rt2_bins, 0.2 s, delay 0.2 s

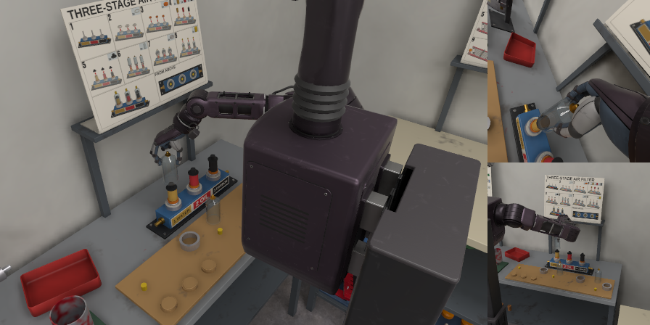R 553 -239 223, -1 0 -100, 86 51 0, 38, tips 13 12 104, 20 63 105, 5 63 105, -9 36 47, -18 35 42. Base. Camera -91 410 852, 42 -70 -58, -85 -53 2

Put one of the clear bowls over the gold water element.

0 128 128 119 128 128 128 181 127 128 129 128 128 128 128 128 128 128 128 128 128 128 128 128 128 128
